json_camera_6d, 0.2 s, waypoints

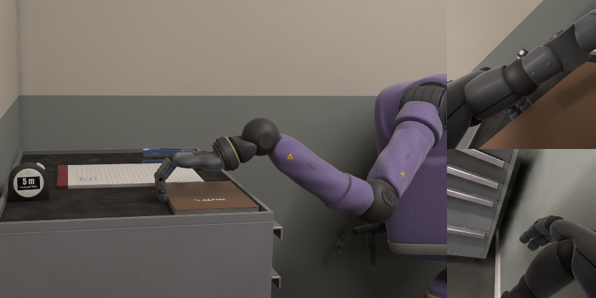R 387 313 1914, -30 94 -16, -95 -27 18, 83, tips 17 -11 104, 26 92 107, 7 92 107. L -100 88 1216, -46 89 5, 86 43 28, 36, tips 107 0 26, 26 -52 108, 7 -52 108. Camera 1259, 2 -99 -16
{"right": {"position": [0.387, 0.313, 1.914], "rotation": [-0.128, -0.202, -0.971, -0.946, -0.269, 0.181], "gripper": 0.083, "thumb": [0.017, -0.011, 0.104], "index": [0.026, 0.092, 0.107], "middle": [0.007, 0.092, 0.107]}, "left": {"position": [-0.100, 0.088, 1.216], "rotation": [-0.225, -0.170, 0.959, 0.858, 0.432, 0.278], "gripper": 0.036, "thumb": [0.107, 0.000, 0.026], "index": [0.026, -0.052, 0.108], "middle": [0.007, -0.052, 0.108]}}

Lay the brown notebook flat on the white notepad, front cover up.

{"right": {"position": [0.387, 0.313, 1.914], "rotation": [-0.128, -0.202, -0.971, -0.946, -0.270, 0.181], "gripper": 0.083, "thumb": [0.017, -0.011, 0.104], "index": [0.026, 0.092, 0.107], "middle": [0.007, 0.092, 0.107]}, "left": {"position": [-0.099, 0.089, 1.216], "rotation": [-0.225, -0.170, 0.959, 0.859, 0.431, 0.277], "gripper": 0.039, "thumb": [0.107, 0.000, 0.026], "index": [0.026, -0.057, 0.106], "middle": [0.007, -0.057, 0.106]}}
